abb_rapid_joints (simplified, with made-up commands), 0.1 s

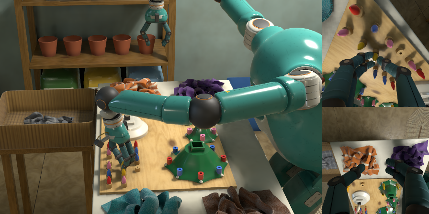R joints 117 105 -76 100 107 -98 -157, 462 -443 964, 0 0 -100, -100 -1 0, 47, tips 0 -32 145, 12 32 147, -12 31 147. L joints 111 50 -79 60 -79 92 -17, 616 191 804, -18 -4 -98, 62 -78 -8, 5, tips 0 12 146, 12 -12 147, -12 -8 147. Torso joints 360. Base. Camera 631 1543 1714, -9 -88 -47, -100 9 1
T_ROB_R: MoveAbsJ [117.1,104.6,-75.7,99.6,106.6,-97.9,-157.2], v10, fine, tool0;
T_ROB_R: g_MoveTo 46.6;
T_ROB_R: Set_thumb [0.0,-32.2,145.3];
T_ROB_R: Set_index [11.5,31.8,146.7];
T_ROB_R: Set_middle [-11.5,31.2,146.5];
T_ROB_L: MoveAbsJ [110.8,49.6,-78.8,59.9,-78.5,92.0,-17.0], v10, fine, tool0;
T_ROB_L: g_MoveTo 4.7;
T_ROB_L: Set_thumb [0.0,11.6,146.1];
T_ROB_L: Set_index [11.5,-12.3,147.5];
T_ROB_L: Set_middle [-11.5,-8.0,146.6];
Set_torso [359.9];
Set_base [0.0,0.0,0.0];

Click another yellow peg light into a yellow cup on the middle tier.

T_ROB_R: g_MoveTo 46.8;
T_ROB_R: Set_thumb [0.0,-32.0,145.0];
T_ROB_R: Set_index [11.5,32.2,146.7];
T_ROB_R: Set_middle [-11.5,30.7,146.4];
T_ROB_L: MoveAbsJ [111.6,49.9,-78.5,60.2,-78.2,92.9,-16.7], v40, fine, tool0;
T_ROB_L: g_MoveTo 0.0;
T_ROB_L: Set_thumb [0.0,4.5,143.5];
T_ROB_L: Set_index [11.5,-5.8,145.5];
T_ROB_L: Set_middle [-11.5,-5.0,145.1];
Set_base [-0.1,-0.1,0.0];
